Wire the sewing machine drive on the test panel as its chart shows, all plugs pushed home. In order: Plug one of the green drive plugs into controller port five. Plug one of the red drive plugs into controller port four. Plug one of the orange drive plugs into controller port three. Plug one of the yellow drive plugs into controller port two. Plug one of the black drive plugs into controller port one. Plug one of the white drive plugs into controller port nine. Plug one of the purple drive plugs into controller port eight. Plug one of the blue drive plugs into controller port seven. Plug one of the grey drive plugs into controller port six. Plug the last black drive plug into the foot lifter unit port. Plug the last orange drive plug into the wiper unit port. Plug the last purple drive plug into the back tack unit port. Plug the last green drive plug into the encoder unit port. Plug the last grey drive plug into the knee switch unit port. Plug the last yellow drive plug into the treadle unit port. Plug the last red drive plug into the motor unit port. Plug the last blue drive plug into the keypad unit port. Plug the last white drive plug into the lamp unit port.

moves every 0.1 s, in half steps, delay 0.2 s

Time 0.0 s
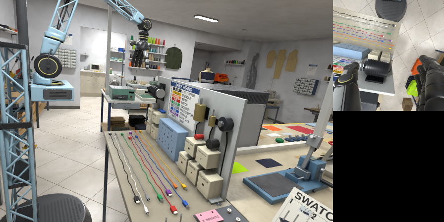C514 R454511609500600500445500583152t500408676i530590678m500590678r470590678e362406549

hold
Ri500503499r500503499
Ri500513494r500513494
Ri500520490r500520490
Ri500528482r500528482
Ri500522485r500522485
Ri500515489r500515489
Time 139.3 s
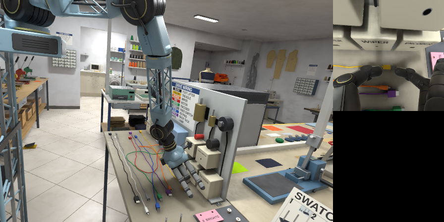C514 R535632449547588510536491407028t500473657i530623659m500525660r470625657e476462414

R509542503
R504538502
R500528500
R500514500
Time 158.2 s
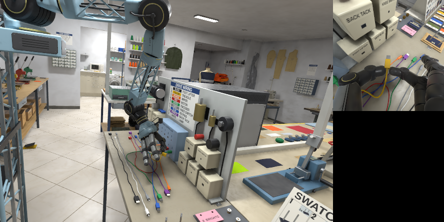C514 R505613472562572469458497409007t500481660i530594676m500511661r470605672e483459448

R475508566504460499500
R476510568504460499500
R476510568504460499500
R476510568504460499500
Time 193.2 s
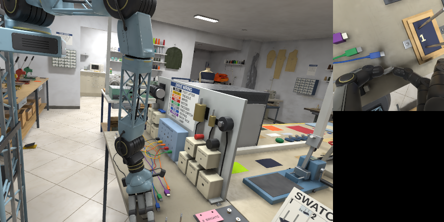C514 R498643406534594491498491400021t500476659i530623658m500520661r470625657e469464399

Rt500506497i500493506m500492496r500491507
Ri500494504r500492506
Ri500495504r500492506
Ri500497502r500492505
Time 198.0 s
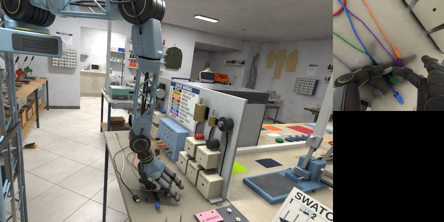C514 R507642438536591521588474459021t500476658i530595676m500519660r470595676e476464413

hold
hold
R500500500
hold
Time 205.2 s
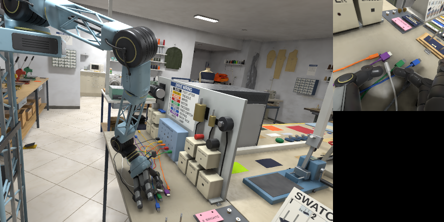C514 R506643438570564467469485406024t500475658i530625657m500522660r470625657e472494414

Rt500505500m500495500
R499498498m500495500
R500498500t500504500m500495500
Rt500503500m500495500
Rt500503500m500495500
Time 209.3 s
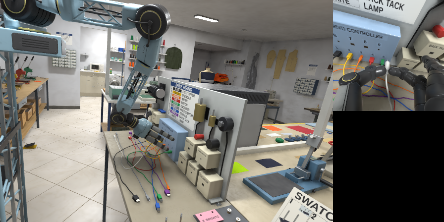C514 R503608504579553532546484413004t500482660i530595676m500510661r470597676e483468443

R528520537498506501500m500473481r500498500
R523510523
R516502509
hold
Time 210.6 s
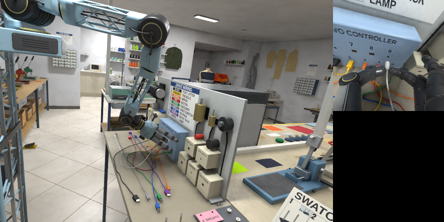C514 R510614516579553529543484411004t500482660i530595676m500510661r470594676e483474452

R510494508500506500500
R511494509500506500500
R510498508t500522483m500473482
R509500503
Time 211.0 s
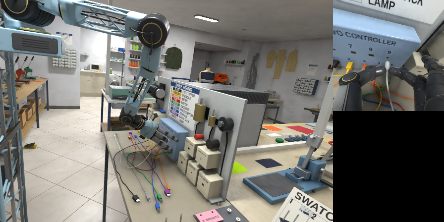C514 R511614516580553527541484410004t500482660i530595676m500510661r470594676e483474453

R508500501
hold
hold
R502500503
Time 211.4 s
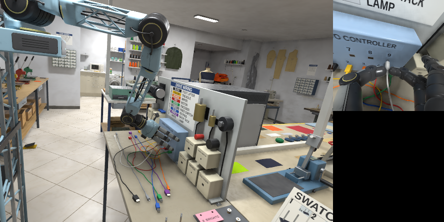C514 R512614517580554526540484410004t500483659i530595676m500511661r470594676e483474453

hold
hold
hold
R505500504
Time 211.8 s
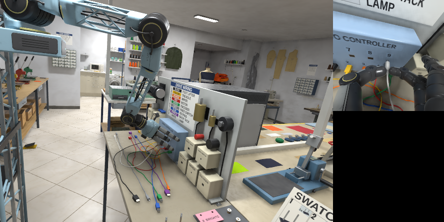C514 R513614517580554526540484410004t500483659i530595676m500511661r470594676e483474453

R505498504
R506498505
hold
R506500505
R508502504
hold
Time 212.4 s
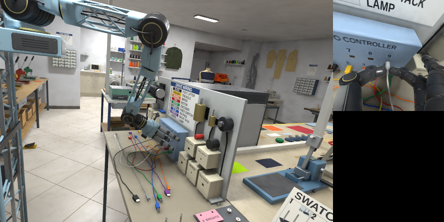C514 R513613518580554526540484410004t500484659i530595676m500511662r470594676e484473454

R505504504
R504502502
R503500500
Rt500520485m500471480
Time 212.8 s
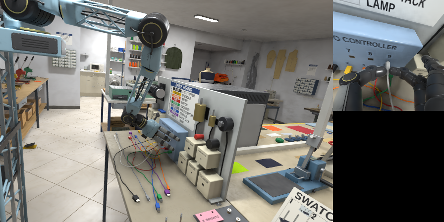C514 R513614518580554526540484410004t500484659i530595676m500511662r470594676e484474454

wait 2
Rt500511493m500484491
Rt500501500m500499500
Rt500499500m500501500
hold
Rt500498500m500502500
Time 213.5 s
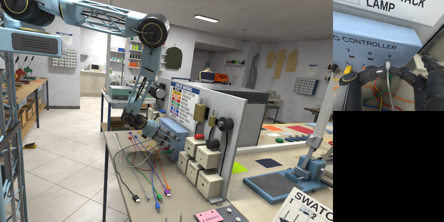C514 R513614518580554526540484410004t500484659i530595676m500511662r470594676e484474454

Rt500498500i500502499m500502500r500502499
Rt500496500i500515492m500505499r500516492
Rt500494499i500517491m500508498r500520489
Ri500516490r500517490
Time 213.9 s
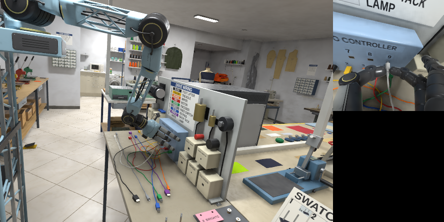C514 R514614518580553526540484410007t500482659i530595676m500513662r470594676e484474454

Rt500497499i500515489m500504499r500517488
Rt500499500i500513490r500512491
Rt500501500
Ri500506496r500505496
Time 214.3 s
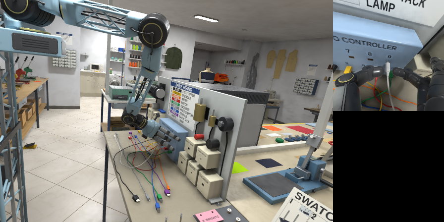C514 R513614518580553526540484410020t500477658i530614665m500520660r470614665e484474454

hold
Ri500501499
hold
Ri500502498
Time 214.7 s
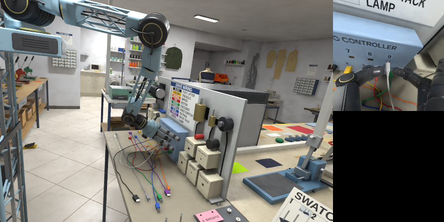C514 R513614518580553526540484410019t500478658i530625657m500520660r470625657e484474454

R498500501500502503500
R498500501499504506500i500504496
R498500501499504506500
R499500498497504507500
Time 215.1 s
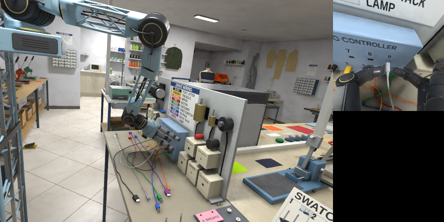C514 R513614518580554526540485410019t500478658i530622659m500520660r470625657e484474454

R497502500i500504496
R498500501498504504500
R498502501498504504500
R500500500497504507500
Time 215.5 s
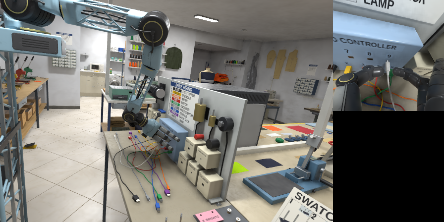C514 R513614518578557523538485409019t500478658i530622660m500520660r470625657e484472454

R499500498497504507500
R499500498497504507500
R498502501499504506500
R500500500499504506500
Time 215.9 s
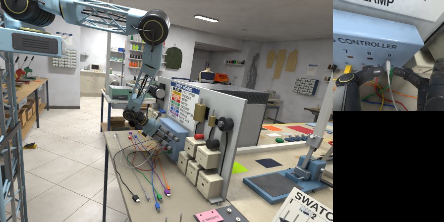C514 R513614518577561520536485408019t500478658i530622660m500520660r470625657e484470455

R500500500499504506500
R499500498496504505500
R498502501496504505500
R498500501499504506500
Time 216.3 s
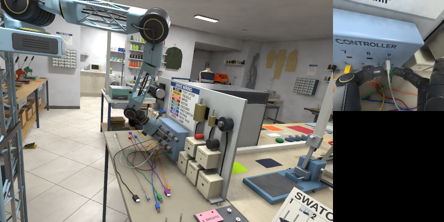C514 R513614518575564518534486407019t500478658i530622660m500520660r470625657e484469455

R498500501499504506500
R499500498499504506500
R498502501499502506500
R500502500499504506500
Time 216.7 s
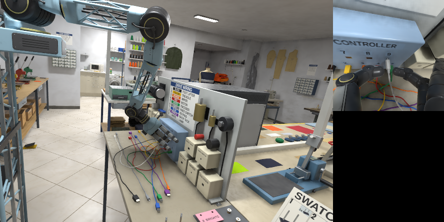C514 R512615517573566515532486406019t500478658i530622660m500520660r470625657e484467456

R499500498497504507500
R499500498497504507500
hold
R498502501499504506500
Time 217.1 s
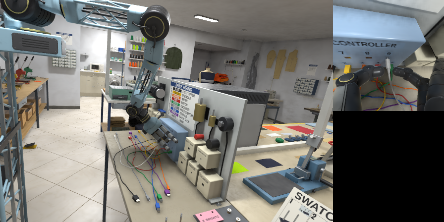C514 R512615517571569512530486406019t500478658i530622660m500520660r470625657e484466457

R498500501499504506500
R498500501499504506500
R497502500497504507500
R499500498497504507500
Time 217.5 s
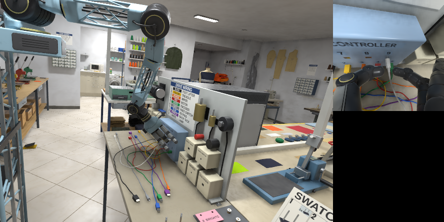C514 R512615517569572510528486405019t500478658i530622660m500520660r470625657e484464458

R500500500499504506500
R500500500499504506500
R499502498499504506500
R500500500499504506500
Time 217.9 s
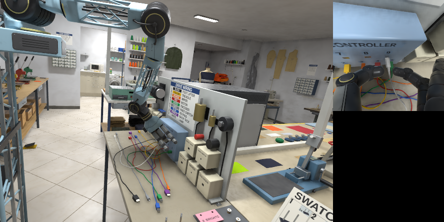C514 R511616517566575507526486405019t500478658i530622660m500520660r470625657e484463459

R499500498499504506500
R500500500499504506500
R499502498499504506500
R500500500498502504500
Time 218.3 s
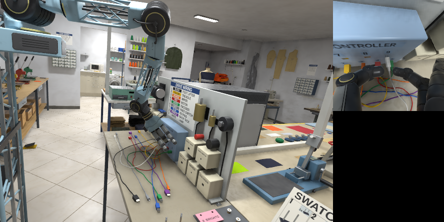C514 R511616517563577505524487404019t500478658i530622660m500520660r470625657e484462459

hold
R498500501
hold
hold
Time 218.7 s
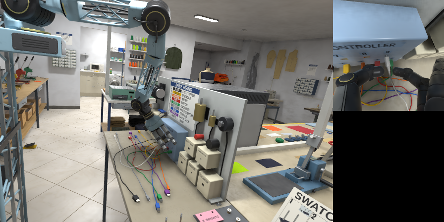C514 R511616517561579503523486404019t500478658i530622660m500520660r470625657e484460460

hold
hold
hold
R500500503
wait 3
R501500494
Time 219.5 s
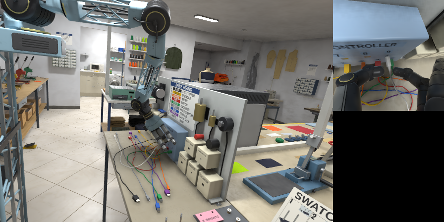C514 R511616518561579503523486404019t500478658i530622660m500520660r470625657e484461461

R503502491
hold
hold
R500500500
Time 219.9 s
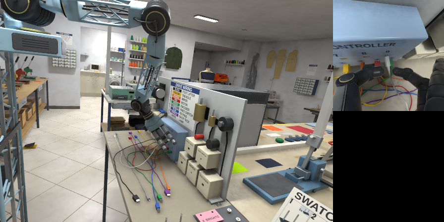C514 R511616517561579503523486404019t500478658i530622660m500520660r470625657e484461460

hold
hold
Rt500503500i500503497m500496500
Rt500505500m500495500
R501500502m500495500
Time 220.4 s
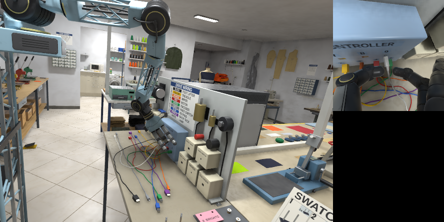C514 R511617516561579503523486404019t500478658i530622660m500520660r470625657e484461460

Rt500504500m500495500
Rt500504500m500495500
Rt500498500m500495500
Rm500495500
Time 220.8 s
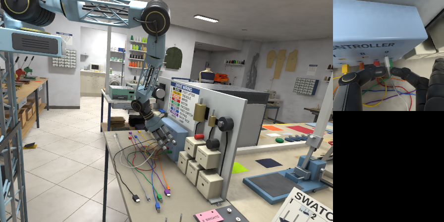C514 R511617516561579503523486404009t500482658i530621660m500514660r470625657e484461460

Rt500506496i500502498m500489494r500497503
Rt500515492i500499501m500480487r500493506
Rt500517491i500494505m500479485r500493506
Rt500518490i500492506m500480486r500493506
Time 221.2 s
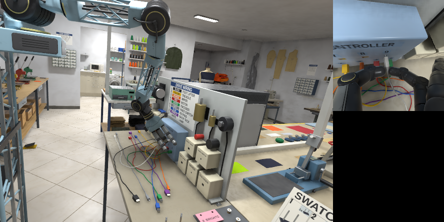C514 R511617516561579503523486404005t500481658i530620661m500509660r470624658e484461460

Rt500520488i500492506m500478485r500492506
Rt500521486i500493505m500476482r500492506
R503498498t500521487i500493504m500475483r500492506
Rt500521486i500494504r500492505
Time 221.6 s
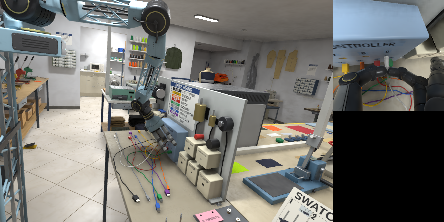C514 R511617517561579503523486404000t500483659i530612667m500507658r470615665e484461460

R504496499i500495503
R508496501t500521486i500494503m500474482r500497502
R512494504i500496502r500496502
R518492505i500496502r500496502
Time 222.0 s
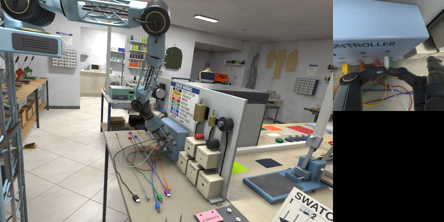C514 R511617517561579503523486404000t500484659i530606671m500507658r470605671e484461460

R521492505i500496502r500498501
R522492504r500497501
R523492506r500497502
R521492505i500497501
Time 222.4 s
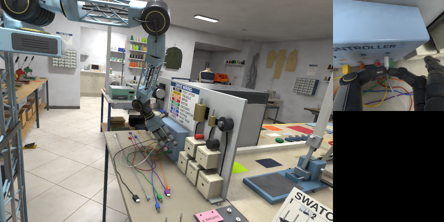C514 R512617517560580503524486404000t500484659i530600674m500507658r470603673e484460461

R523496506r500496502
R525498504i500497501r500499500
R523500506
Rr500499500
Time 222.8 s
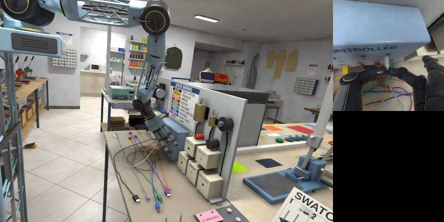C514 R513617517560580503524486404000t500484659i530596676m500507658r470598675e484460461

R521498505
R518496502i500499500r500497501
R513494501
R510494500
